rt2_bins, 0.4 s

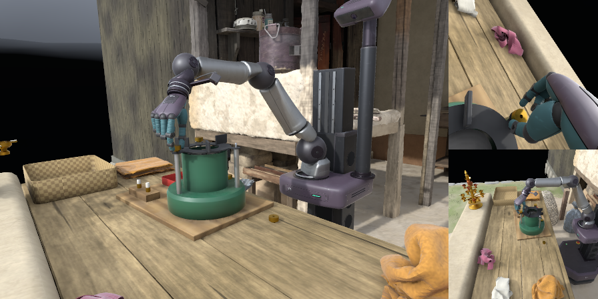R 670 -11 210, 0 0 -100, 88 48 0, 16, tips 19 24 125, 15 66 125, 6 43 75, -10 40 66, -22 39 60. Base. Camera 1095 676 347, -64 -74 -19, -75 66 -4

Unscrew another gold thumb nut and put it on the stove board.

0 118 114 127 128 128 128 224 126 130 128 128 129 129 128 128 128 128 128 128 128 128 128 128 128 128
